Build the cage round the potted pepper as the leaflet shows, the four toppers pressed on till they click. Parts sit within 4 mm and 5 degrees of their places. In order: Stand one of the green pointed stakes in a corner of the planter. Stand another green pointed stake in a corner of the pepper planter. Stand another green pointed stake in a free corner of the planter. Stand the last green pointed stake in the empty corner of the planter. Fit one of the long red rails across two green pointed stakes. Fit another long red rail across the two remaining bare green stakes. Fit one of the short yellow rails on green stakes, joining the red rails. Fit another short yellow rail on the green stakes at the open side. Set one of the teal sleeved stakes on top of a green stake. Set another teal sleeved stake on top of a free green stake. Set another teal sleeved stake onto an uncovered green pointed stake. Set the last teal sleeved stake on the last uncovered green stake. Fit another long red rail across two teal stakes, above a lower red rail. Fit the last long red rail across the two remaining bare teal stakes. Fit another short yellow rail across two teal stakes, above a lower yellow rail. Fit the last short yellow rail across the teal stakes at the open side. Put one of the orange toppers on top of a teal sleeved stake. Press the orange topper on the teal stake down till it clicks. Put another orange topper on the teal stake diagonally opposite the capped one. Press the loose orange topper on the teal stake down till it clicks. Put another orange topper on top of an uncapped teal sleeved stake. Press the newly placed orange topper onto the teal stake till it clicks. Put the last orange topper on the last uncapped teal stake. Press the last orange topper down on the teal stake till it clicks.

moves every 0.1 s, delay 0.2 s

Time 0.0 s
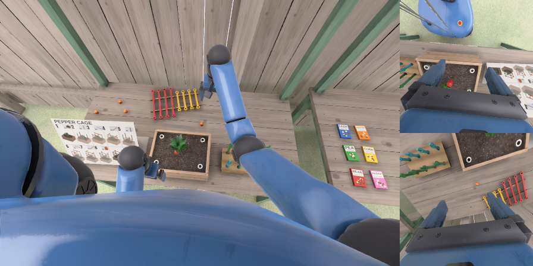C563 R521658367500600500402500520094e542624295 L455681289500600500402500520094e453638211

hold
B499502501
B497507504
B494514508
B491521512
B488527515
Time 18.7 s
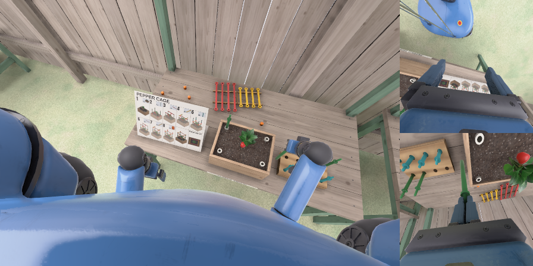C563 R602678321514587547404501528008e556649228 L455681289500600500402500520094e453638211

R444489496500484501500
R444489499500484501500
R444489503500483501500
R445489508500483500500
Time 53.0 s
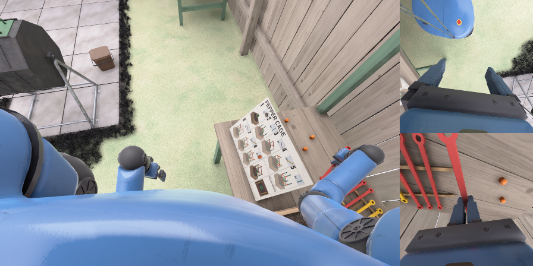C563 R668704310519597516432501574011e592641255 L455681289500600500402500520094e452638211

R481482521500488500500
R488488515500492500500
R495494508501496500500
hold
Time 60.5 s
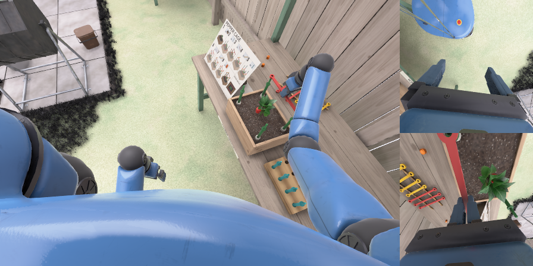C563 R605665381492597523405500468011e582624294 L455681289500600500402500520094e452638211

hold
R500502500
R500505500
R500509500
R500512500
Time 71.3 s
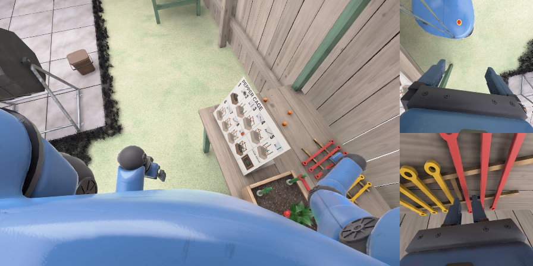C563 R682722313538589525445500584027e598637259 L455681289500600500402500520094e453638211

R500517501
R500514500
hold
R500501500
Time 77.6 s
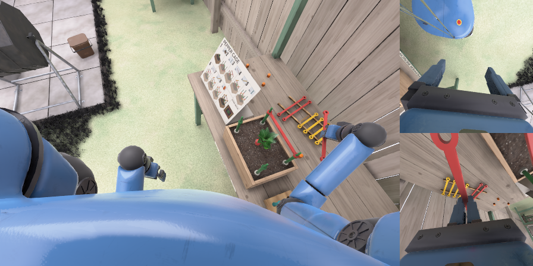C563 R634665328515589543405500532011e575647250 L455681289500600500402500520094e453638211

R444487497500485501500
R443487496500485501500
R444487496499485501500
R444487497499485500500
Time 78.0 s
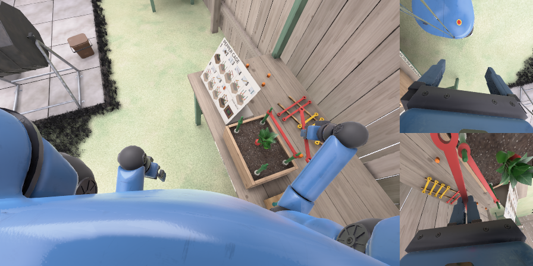C563 R609659327505589546401501510011e567649245 L455681289500600500402500520094e452638211

R444487497500486500500
R444488496500486501500
R447493496500486501500
R453501497500487501500
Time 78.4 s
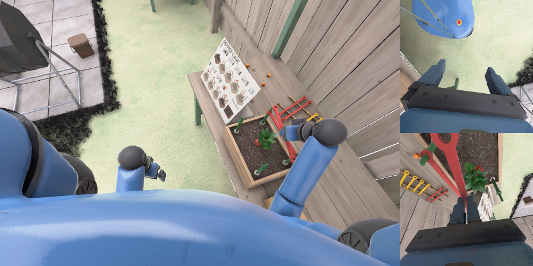C563 R585653325496589545401501489011e562649241 L455681289500600500402500520094e452638211

R465515498500490501500
R477527498500494501500
R488529499
R496523499500499500500
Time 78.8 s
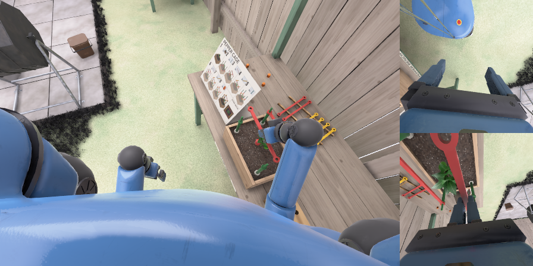C563 R565654324487589543404500471011e560650236 L455681289500600500402500520094e453638211

R500513499
hold
hold
hold
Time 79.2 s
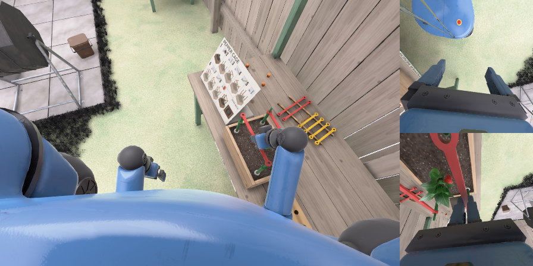C563 R562664324486589543405500468011e559650229 L455681289500600500402500520094e452638211

R500502500501500500500
R500504500
R500508500
R500512500
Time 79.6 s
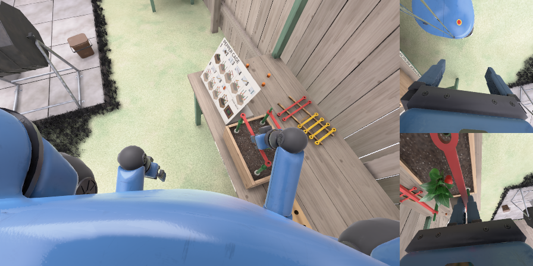C563 R562665324486589544405500468011e559650229 L455681289500600500402500520094e453638211

R499514500
R500513500
R500513500
R500513500
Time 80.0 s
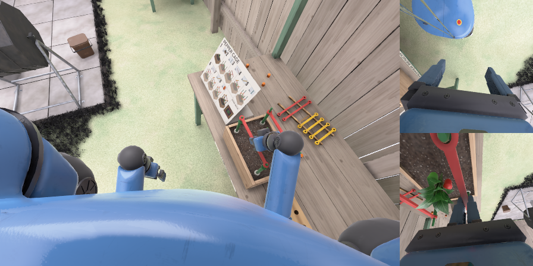C563 R562670324486589544405500468011e558649226 L455681289500600500402500520094e453638211

R500510500
R500507500
R500504500
hold
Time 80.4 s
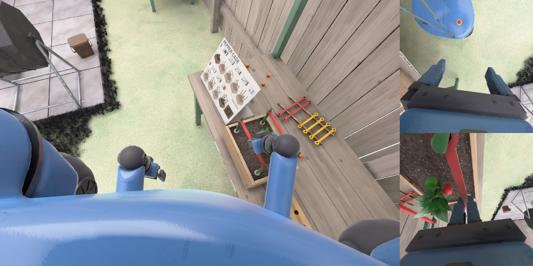C563 R562675324486589544405500468011e558649224 L455681289500600500402500520094e453638211

hold
R500500500500500500510
hold
hold
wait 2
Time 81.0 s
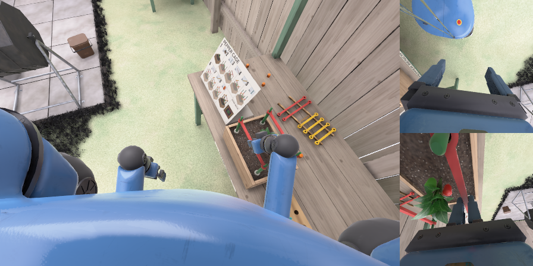C563 R562676324486589543405501468020e558649224 L455681289500600500402500520094e453638211

hold
R500486500
R501472499
R507464498500502500500
R516462495500504501500
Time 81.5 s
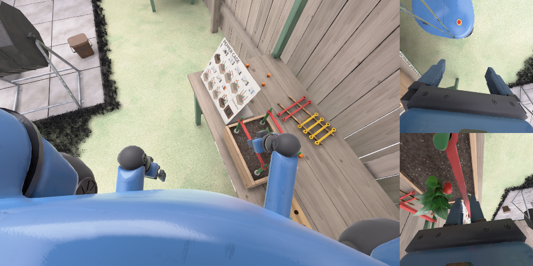C563 R562672324486589543405501468021e558649225 L455681289500600500402500520094e453638211

R529471490500507501500
R542483486500511500500
R549492484500513500500
R552498482500514500503
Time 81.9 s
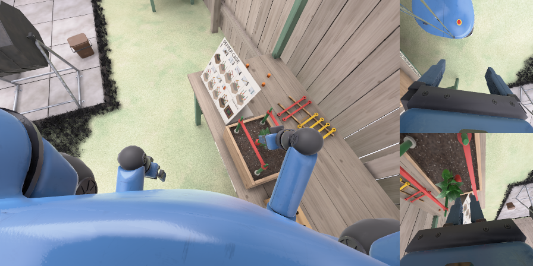C563 R572658320489589545403500476021e559650230 L455681289500600500402500520094e453638211

R554503482500515499500
R554507482499515499500
R553511482499515499500
R553515482500515499500
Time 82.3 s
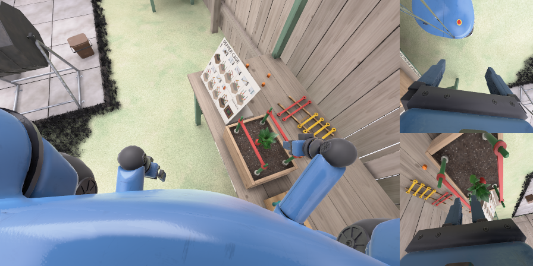C563 R595657312499589546400500498024e557650231 L455681289500600500402500520094e453638211

R550518483500515500500
R545520484500514500500
R535517487499511499500
R523513492499507499500
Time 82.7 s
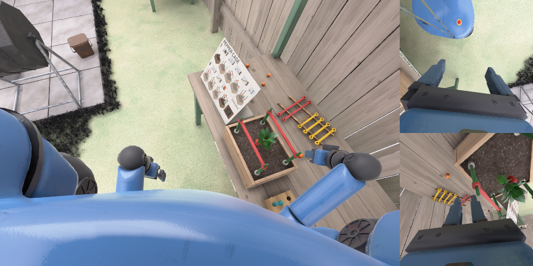C563 R617664305508589545402499519024e558650233 L455681289500600500402500520094e453638211

R512507496
hold
R500500500500501499500
hold
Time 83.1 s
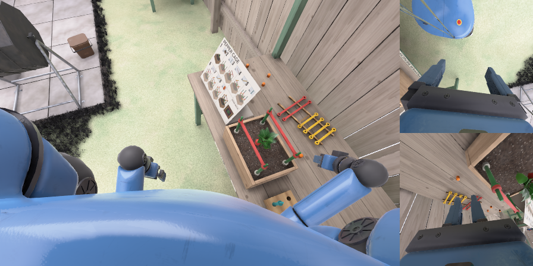C563 R625668301512589544404500528024e559650234 L455681289500600500402500520094e452638211

R500500500500500500500
hold
B503501500
B509504500
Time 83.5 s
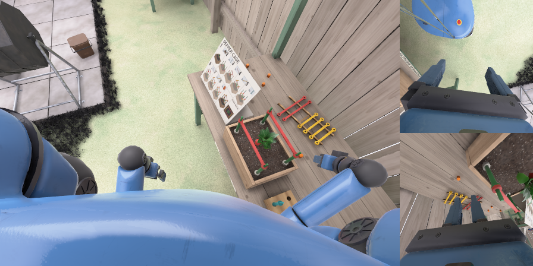C563 R625668301513589544404500528024e559650233 L455681289500600500402500520094e453638211

B516506500
B522509500
B527511500
B532513500
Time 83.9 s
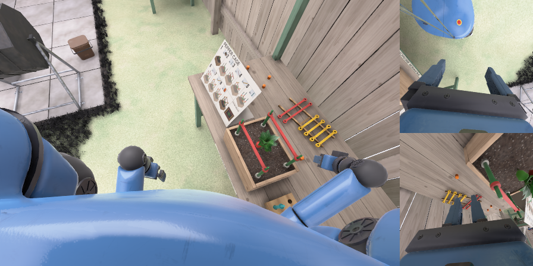C563 R625668302513589544404500528024e559650233 L455681290500600501402500520094e453638211

B536514500
B539516499
B540517499
B542517500
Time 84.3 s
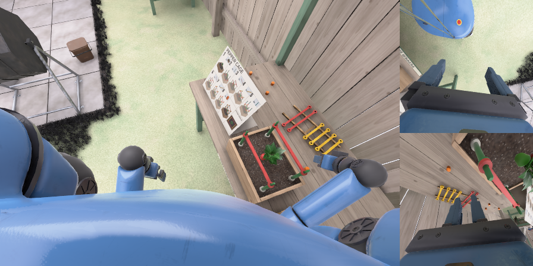C563 R625668302513589544404500528024e559650231 L455681289500600500402500520094e453638209

B543517500
B542517500
B540517500
B538515500
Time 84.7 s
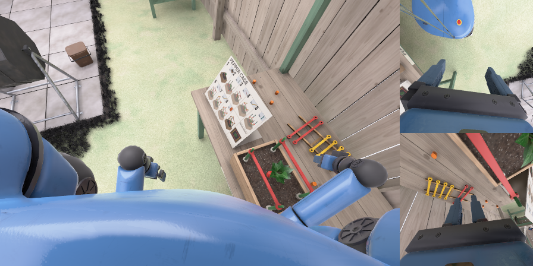C563 R625668301513589544404500528024e559650231 L455681289500600500402500520094e453638208

B535514500
B530512500
B525511500
B520508500
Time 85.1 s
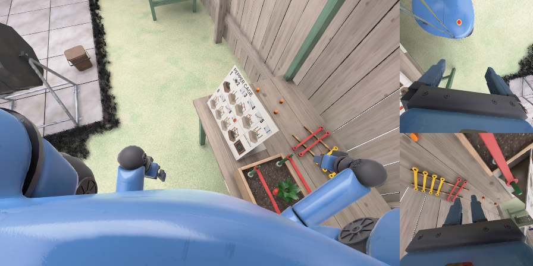C563 R625668301513589544404500528024e559650231 L455681289500600500402500520094e453638209

B514506500
B508503499
hold
hold
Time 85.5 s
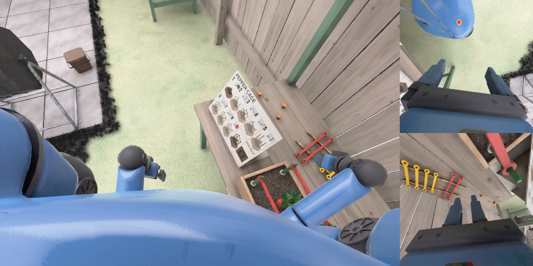C563 R625668301513589544404500528024e559650232 L455681289500600500402500520094e453638210

hold
hold
hold
hold
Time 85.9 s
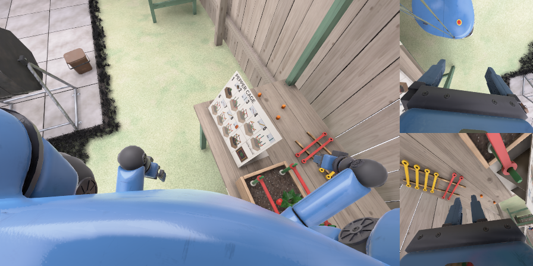C563 R625668302513589544404500528024e558650234 L455681290500600500402500520094e452638211

hold
hold
hold
R500501500 L500501500
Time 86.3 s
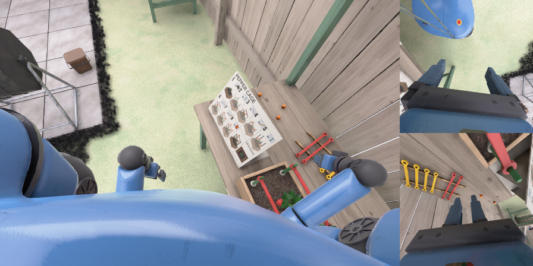C563 R625668301513589544404500528024e559650233 L455681289500600500402500520094e453638211

R500505500e500506500 L500505500e500506500
R500510500e500511500 L500510500e500511500
R500510500e500511500 L500510500e500511500
hold
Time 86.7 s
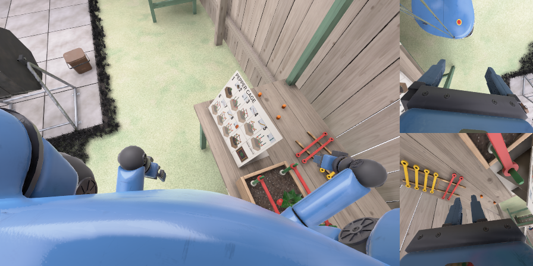C563 R625669301513589544404500528024e559649233 L455681289500600500402500520094e453637211

hold
hold
hold
R511500501500503500500
R525500503500507500500
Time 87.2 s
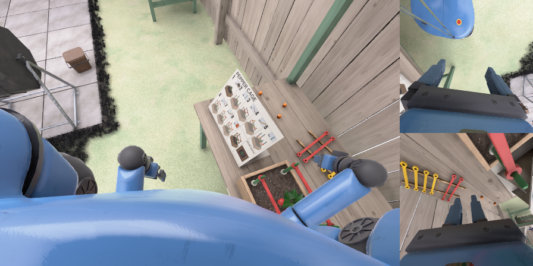C563 R625668301513589544404500528024e559650233 L455681289500600500402500520094e452638211

R538500505500511500500
R546501505500513500503
R550500505500514500500
R551500505500515500500
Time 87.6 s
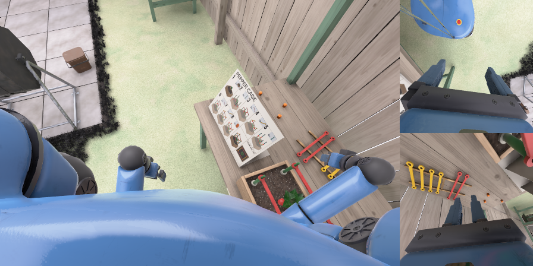C563 R635668303517589543407500537024e565649237 L455681289500600500402500520094e453638211

R550503504500515500500
R550506505500516500500
R549512504499516499500
R546519504499516499500
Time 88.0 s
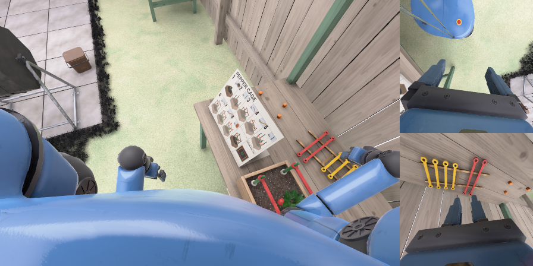C563 R657669305525589538418499557027e579647245 L455681289500600500402500520094e452638211

R540528504500515500500
R535535503500513500500
R527540502500511499500
R520545501500508499500
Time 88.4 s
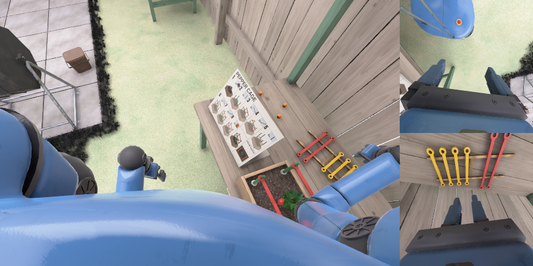C563 R678678306533589530434500575027e590643251 L455681289500600500402500520094e452638211

R511548501500505499500
R505549500
R501548500500501500500
R499544500
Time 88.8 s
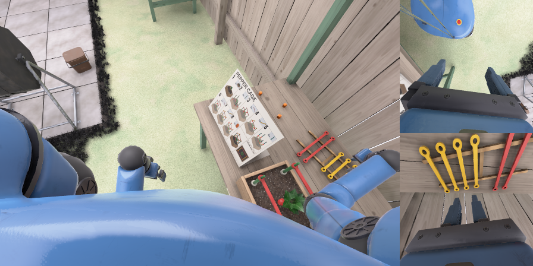C563 R687697307537589525444500583027e596640254 L455681289500600500402500520094e452638211

R498534500
R498522499
R499510500
R500503500
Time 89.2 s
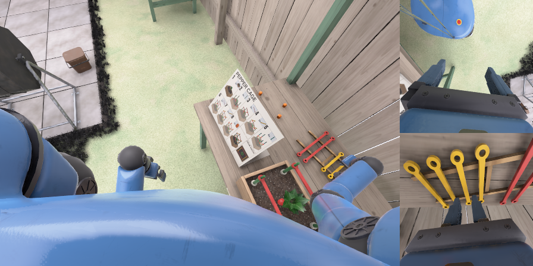C563 R688716307537589525444500583027e600637256 L455681289500600500402500520094e452638211

hold
hold
R499508499
R499516499501500499473
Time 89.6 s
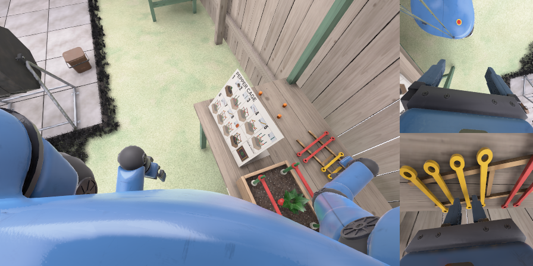C563 R688719307538589525444500583027e601637257 L455681289500600500402500520094e453638211

R500517500 L500500500
R500513500500500500500
R500507500
hold
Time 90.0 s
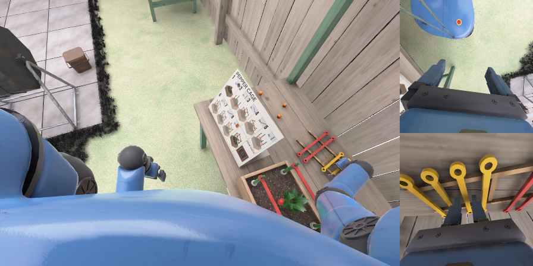C563 R688724307538589526444500583027e603635258 L455681289500600500402500520094e452638211

hold
hold
hold
hold
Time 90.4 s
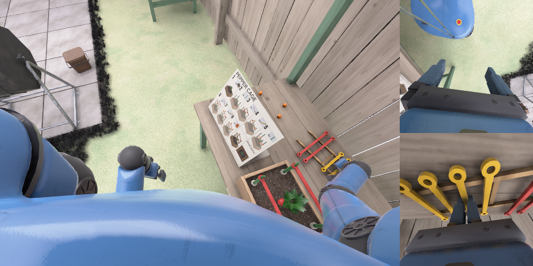C563 R688726307538589526444500583011e605634259 L455681289500600500402500520094e453638211

R500498500 L500498500
R500491500e499493500 L500491500e500492500
R500483500e499484500 L500483500e500483500
R500476500e498481499 L500477500e500480501
R499475500e496483498 L500476500e500480501
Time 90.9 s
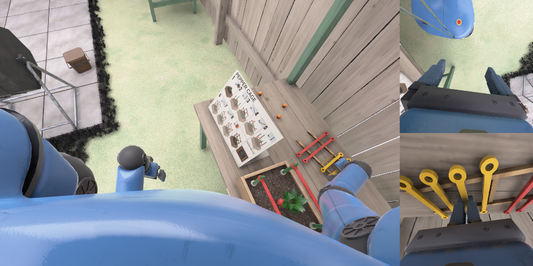C563 R688726307538589526444500583011e604635258 L455680289500600500402500520094e452639211

R499477500e497482499 L500477500e500480501
R500479500e499480500 L500479500e500480500
R500482500e502479501 L500482500e500479499
R500488500e505477503 L500488500e500480498
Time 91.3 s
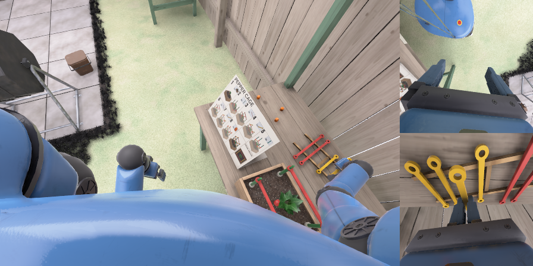C563 R688724307538589526444500583011e603636258 L455679289500600500402500520094e452639211

hold
hold
hold
hold
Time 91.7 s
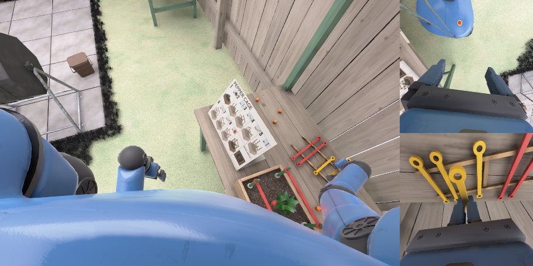C563 R688726307538589526444500583011e605634259 L455681289500600500402500520094e452638211

hold
R498487499
R495473499
R487465498500501500500
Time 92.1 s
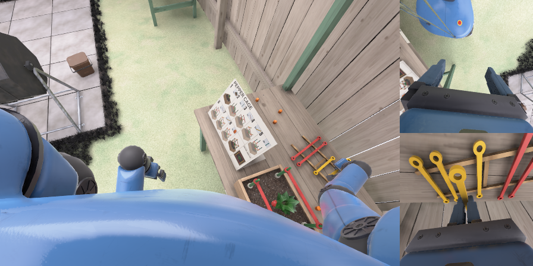C563 R687725307538589525444500583011e604634259 L455681289500600500402500520094e452638211

R477462496500502500500
R466465494500503500500 L499500500
R457470493500503500500
R453474492500503500500
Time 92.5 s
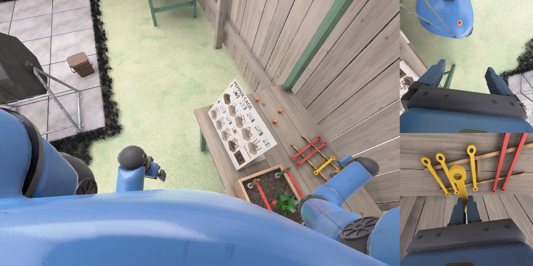C563 R680710306539589525446500584011e592642253 L455681289500600500402500520094e452638211

R452476492500503500500
R452477492500503500500
R451478492500504500500
R451478492500504500500
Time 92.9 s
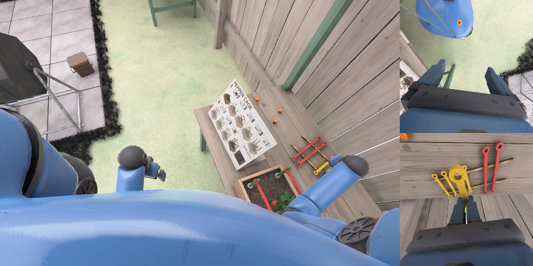C563 R660698302540589523450500587011e573648243 L455681289500600500402500520094e452638211

R451477492500503501500
R451477493500503501500
R451478493499503500500
R452477492499504500500
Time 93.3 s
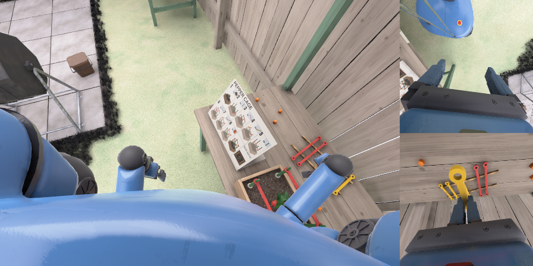C563 R638688299541589521455500589011e559650233 L455681289500600500402500520094e453638211

R452477492500504501500
R451477492500503501500
R451477492500503500500
R451478492500504500500
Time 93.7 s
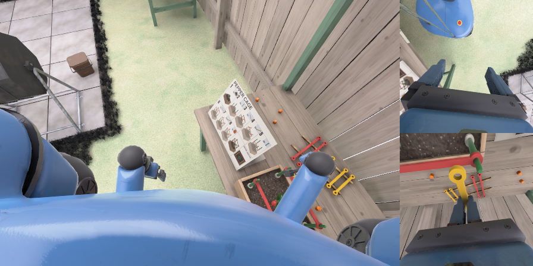C563 R616677295542589518460500592011e551648222 L455681289500600500402500520094e453638211

R451478492500504501500
R455484493500503501500
R459492494500502500500
R469507495499502500500
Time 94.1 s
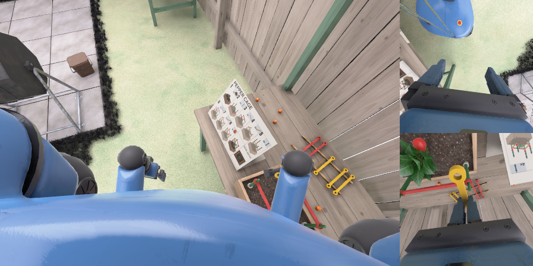C563 R595667292544589516465500594011e554647211 L455681289500600500402500520094e453638211

R479522497499502501500
R488527498500501501500
R496524499
R499515500
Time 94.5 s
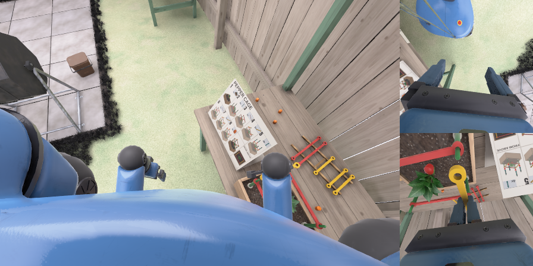C563 R583672290544589514468501595011e561645207 L455681289500600500402500520094e453638211

hold
hold
hold
R500502501
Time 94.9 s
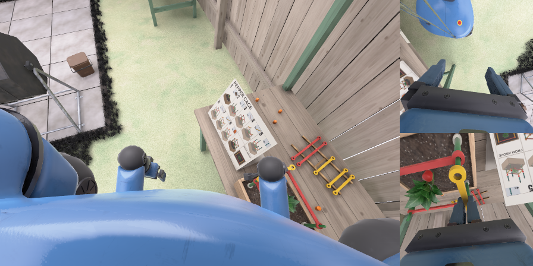C563 R583678290544589515468500595011e561645204 L455681289500600500402500520094e453638211

R500504501
R500507501
R500510500
R500511499
R500510500
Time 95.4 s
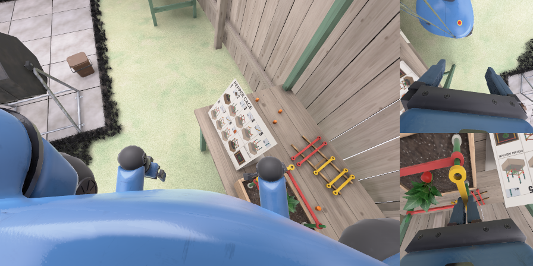C563 R583680290544589515468500595011e561645204 L455681289500600500402500520094e453638211

R500510500
R500510500
R500509500
R500507500
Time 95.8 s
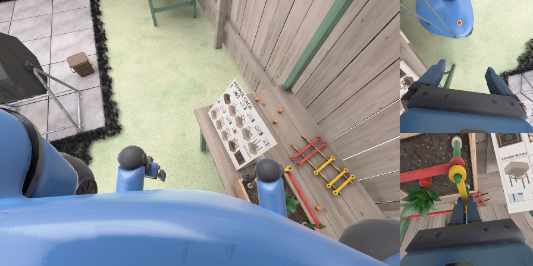C563 R583684290544589515468500595011e561644203 L455681289500600500402500520094e453638211

R500503500
hold
hold
hold
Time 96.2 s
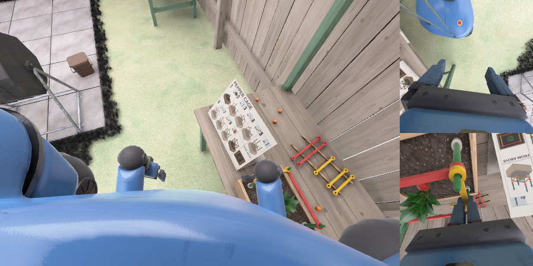C563 R583687290544589515468500595011e561644202 L455681289500600500402500520094e453638211

R500501500500500499510
hold
hold
R501501500
hold
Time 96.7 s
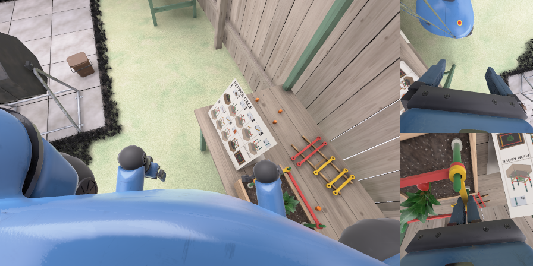C563 R582687290544589515468500595011e562644202 L455681289500600500402500520094e453638211

hold
hold
hold
R500487500
R501474500
